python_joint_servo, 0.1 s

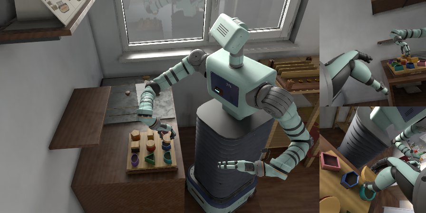R joints 65 32 -47 88 144 -126 -41, 427 -63 136, 0 0 -100, -87 50 0, 32, tips 13 17 104, 20 62 105, 5 63 105. L joints -25 19 24 136 117 -67 -8, 310 250 162, 27 -74 -62, -84 14 -53, 81, tips 13 10 103, 18 -89 104, 3 -90 105. Torso joints 202. Base. Camera 846 629 1005, -38 -67 -63, -84 53 -6
right.servo_j([1.134, 0.567, -0.820, 1.543, 2.515, -2.205, -0.709])
right.gripper.move(0.032)
right.move_thumb(0.013, 0.017, 0.104)
right.move_index(0.020, 0.062, 0.105)
right.move_middle(0.005, 0.063, 0.105)
left.servo_j([-0.428, 0.339, 0.423, 2.369, 2.038, -1.170, -0.131])
left.gripper.move(0.081)
left.move_thumb(0.013, 0.010, 0.103)
left.move_index(0.018, -0.089, 0.104)
left.move_middle(0.003, -0.090, 0.105)
torso.move(0.202)
base.move(0.000, 0.000, 0.000)

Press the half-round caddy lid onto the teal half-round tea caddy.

right.servo_j([1.128, 0.575, -0.816, 1.557, 2.516, -2.204, -0.708])
right.gripper.move(0.018)
right.move_thumb(0.017, 0.050, 0.091)
right.move_index(0.018, 0.044, 0.100)
right.move_middle(0.005, 0.046, 0.099)
left.servo_j([-0.434, 0.336, 0.420, 2.380, 2.031, -1.168, -0.128])
base.move(0.021, 0.037, 0.002)
